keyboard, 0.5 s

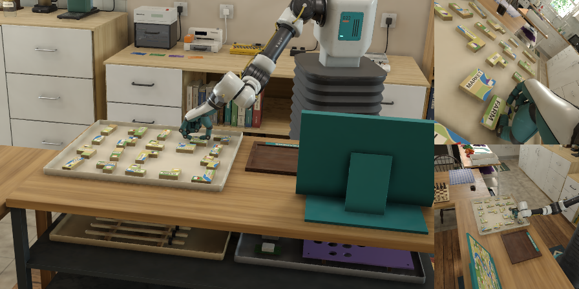R -50 698 1895, 0 100 0, -99 0 14, 12, tips 18 27 107, 17 65 108, 6 44 67, -10 40 59, -21 40 53. Base. Camera 708, 1 35 94, 100 -3 0

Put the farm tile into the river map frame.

> d36 r39 s14 q15 x12 middle 0 1 -2 little 0 0 -1
